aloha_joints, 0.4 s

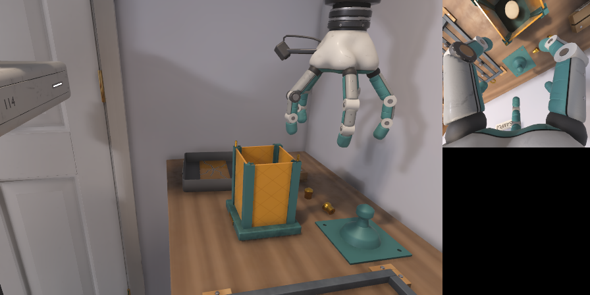R joints 5 36 90 0 54 -4, 646 -45 218, -1 0 -100, 100 -1 -1, 127, tips 0 -72 147, 67 -22 147, 42 57 147, -42 57 147, -67 -22 147. Torso joints 768. Base. Camera 369 -463 342, 19 92 -34, 98 -19 1
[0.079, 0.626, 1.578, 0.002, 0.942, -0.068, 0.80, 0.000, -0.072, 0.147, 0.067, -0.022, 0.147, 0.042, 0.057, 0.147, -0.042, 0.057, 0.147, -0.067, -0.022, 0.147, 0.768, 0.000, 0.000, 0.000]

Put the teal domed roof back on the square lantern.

[0.117, 0.872, 1.264, -0.001, 1.003, -0.105, 0.61, 0.000, -0.061, 0.147, 0.050, -0.017, 0.147, 0.030, 0.042, 0.147, -0.031, 0.042, 0.147, -0.050, -0.017, 0.147, 0.768, 0.000, 0.000, 0.000]
